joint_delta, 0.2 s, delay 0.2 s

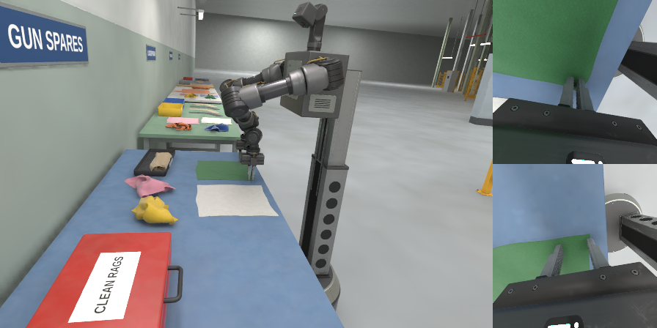R joints 68 32 -122 123 -61 -39 87, 287 -229 814, 0 0 -100, -100 1 0, 46. L joints 72 -5 -125 107 -63 -26 110, 296 27 814, 0 0 -100, -100 1 0, 8. Torso joints 846. Base. Camera 572 1409 1351, -17 -93 -32, -99 15 7

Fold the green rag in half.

R498501500497502499496493 L498500498495502499496498 B500500500
